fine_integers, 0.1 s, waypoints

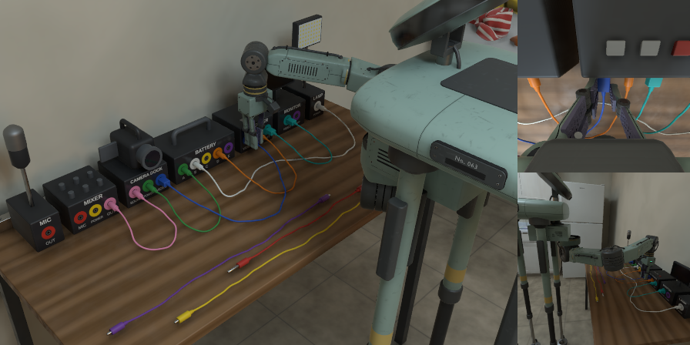R 734 -83 57, 0 0 -100, 1 -100 0, 19. Base. Camera -337 893 905, 61 -57 -55, -68 -74 0
73400,-8277,5661,31372,169,-8,1882,0,0,0

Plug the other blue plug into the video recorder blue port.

74520,-8328,5717,31375,207,21,12,31,55,3
